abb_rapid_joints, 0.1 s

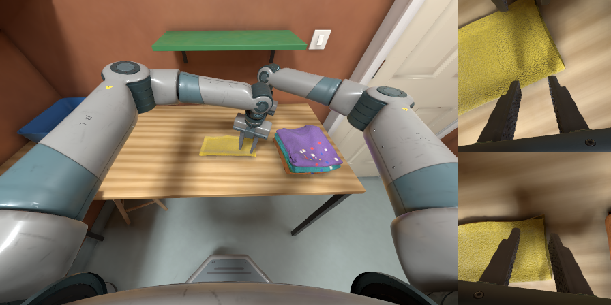R joints 87 24 -90 74 96 -86 -112, 699 -118 61, -8 13 -99, -32 -94 -9, 42. L joints 95 4 -100 92 86 -83 69, 589 -77 62, 13 6 -99, -33 -94 -10, 40. Torso joints 634. Base. Head 0 49. Camera 135 -1 556, 66 0 -76, 0 -100 0
T_ROB_R: MoveAbsJ [87.2,24.4,-89.5,74.4,95.7,-86.0,-111.6], vmax, fine, tool0;
T_ROB_R: g_MoveTo 41.5;
T_ROB_L: MoveAbsJ [94.6,4.1,-100.3,91.9,86.2,-83.0,68.7], vmax, fine, tool0;
T_ROB_L: g_MoveTo 39.8;
Set_torso [634.0];
Set_base [0.0,0.0,0.0];
Set_head [-0.1,48.7];

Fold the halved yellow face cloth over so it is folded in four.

T_ROB_R: MoveAbsJ [86.5,24.1,-88.9,73.0,96.0,-86.5,-120.2], vmax, fine, tool0;
T_ROB_L: MoveAbsJ [94.0,0.7,-100.7,88.0,85.9,-84.1,75.8], vmax, fine, tool0;
Set_base [0.0,-0.2,0.0];
Set_head [-0.2,48.8];
